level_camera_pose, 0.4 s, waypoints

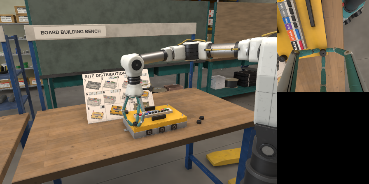R -27 421 818, 0 100 0, -31 0 -95, 26, tips 0 -19 199, 17 9 199, -16 12 199. Base. Camera 497, -1 30 95, 100 3 0
R493605454500600500469500405026t500500500i500500500m500500500 B500500500

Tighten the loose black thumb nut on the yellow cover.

R494605455500600500567500426031t500498501i502501500m497500500
